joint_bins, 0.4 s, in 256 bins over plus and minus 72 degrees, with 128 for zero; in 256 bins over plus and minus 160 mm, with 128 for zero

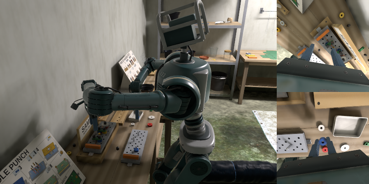R joints 72 53 -98 133 67 -82 73, 296 -176 69, -1 -1 -100, 17 -99 1, 24. L joints 104 36 -108 102 -80 79 -81, 454 144 189, 0 0 -100, 58 -81 0, 57. Torso joints 418. Base. Camera 50 1036 781, 17 -90 -40, -98 -18 -2

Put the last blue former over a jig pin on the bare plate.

126 89 131 116 130 118 154 3 124 113 128 82 134 133 126 132 128 128 128 128
